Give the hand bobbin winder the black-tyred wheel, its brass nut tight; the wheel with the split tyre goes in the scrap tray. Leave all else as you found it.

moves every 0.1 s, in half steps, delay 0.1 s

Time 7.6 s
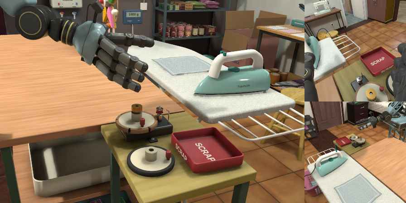C524 R495553438596528494487522403152t500408676i530590678m500590678r470590678e353447444

hold
Ri500503499r500503499
Ri500513494r500513494
Ri500520490r500520490
Ri500528483r500528483
Ri500522485r500522485
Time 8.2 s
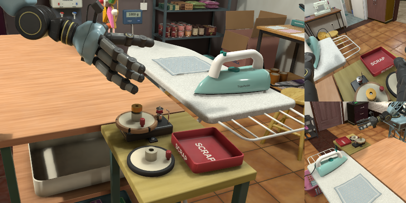C524 R495553438596528494487522403152t500408676i530606671m500590678r470606671e353447444

Ri500512491r500512491
Ri500506495r500506495
Ri500503497r500503497
hold
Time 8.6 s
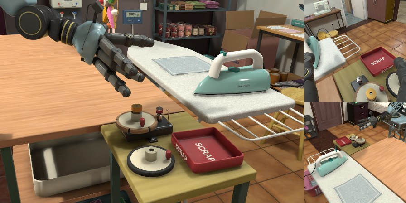C524 R495553438596528494487522403152t500407676i530623658m500590678r470623658e353447444

R500500498502500502500t500504500m500497500
R500500498505498505500t500507500m500493500
R499500496510496512500t500510500m500490500
R499500496517496519500t500510499m500490499
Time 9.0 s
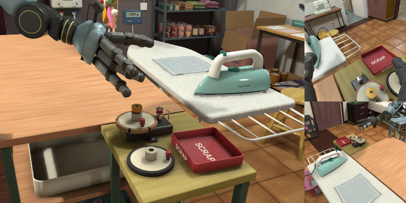C524 R495553438595531496488525404145t500414676i530621660m500583679r470621660e355443440

R499498494521496523500t500510499m500490499e533438414
R501500492524496528500t500508500m500490500e535438402
R499500494523496534500t500507500m500490500e541438391
R499500492525496536500t500506500m500489500
